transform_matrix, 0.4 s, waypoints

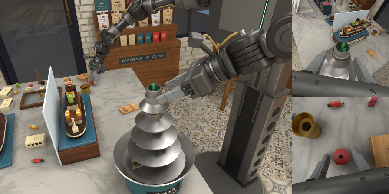R 566 -641 22, 46 13 -88, 26 -97 0, 55. L 567 151 344, 53 -62 -58, -76 -65 0, 68. Base. Camera 833 530 615, -41 -75 -53, -87 49 -2
right matrix: 0.847 0.262 0.464 0.566 0.228 -0.965 0.129 -0.641 0.481 -0.004 -0.877 0.022; gripper: 0.055
left matrix: 0.375 -0.762 0.528 0.567 -0.442 -0.648 -0.620 0.151 0.814 -0.001 -0.580 0.344; gripper: 0.068
base: 0.000 0.000 0.000

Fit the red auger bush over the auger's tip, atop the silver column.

right matrix: 0.846 0.261 0.466 0.565 0.228 -0.965 0.127 -0.641 0.483 -0.001 -0.876 0.022
left matrix: 0.376 -0.762 0.527 0.556 -0.443 -0.647 -0.620 0.164 0.814 0.000 -0.581 0.353
